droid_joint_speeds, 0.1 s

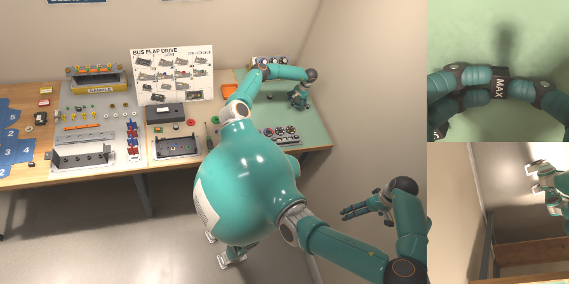R joints 2 133 20 126 -49 75 62, 290 -301 245, 0 0 -100, -93 36 0, 126, tips 0 -75 146, 12 74 147, -12 74 147. L joints 74 59 -72 63 -92 81 123, 555 389 8, -2 5 -100, -25 97 5, 12, tips 0 16 129, 12 -13 130, -12 -13 130. Torso joints 485. Base. Camera -433 -336 1217, 30 46 -83, 89 -44 8

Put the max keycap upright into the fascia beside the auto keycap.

[-0.01, 0.00, 0.00, 0.00, 0.00, 0.00, 0.00, 0.00, 0.000, 0.000, 0.000, 0.000, 0.000, 0.000, 0.000, 0.000, 0.000, 0.11, 0.12, 0.03, 0.17, 0.04, 0.15, -0.01, 1.00, 0.000, 0.000, 0.000, 0.000, 0.000, 0.000, 0.000, 0.000, 0.000, 0.000, 0.000, 0.000, 0.00]
